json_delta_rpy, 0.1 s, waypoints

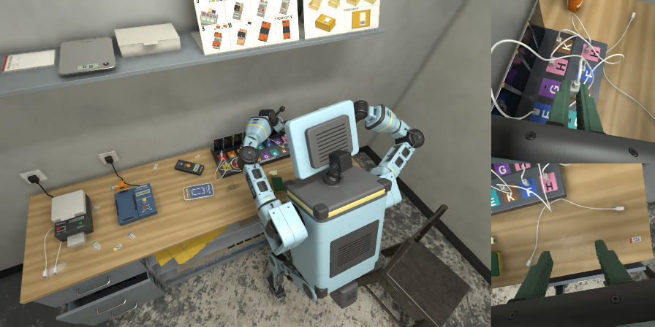R 430 -330 1104, 27 1 -96, -1 -100 -1, 56. L 641 -108 1015, 9 -65 -75, -100 -6 -7, 10. Base. Camera -231 596 2036, 54 -30 -78, -41 -91 6

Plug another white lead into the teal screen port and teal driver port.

{"right": {"position": {"x": -2.5, "y": -3.2, "z": 1.5}, "rotation": {"roll": 0.0, "pitch": 0.7, "yaw": -0.4}}, "left": {"position": {"x": 0.7, "y": -0.7, "z": -27.5}, "rotation": {"roll": 0.4, "pitch": -0.5, "yaw": 0.5}, "grip": 0.00}, "base": {"forward": -0.1, "left": 0.1, "turn_left": 0.0}}
